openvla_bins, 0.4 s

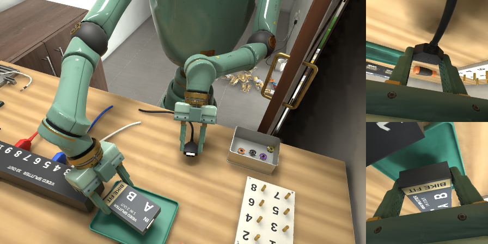R -154 172 573, 33 79 52, 54 -61 58, 66. L 23 70 681, -10 99 12, 99 11 -2, 39. Camera 607, 6 -67 -74

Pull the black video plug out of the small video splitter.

124 148 143 127 128 130 130 126 148 146 128 128 128 1
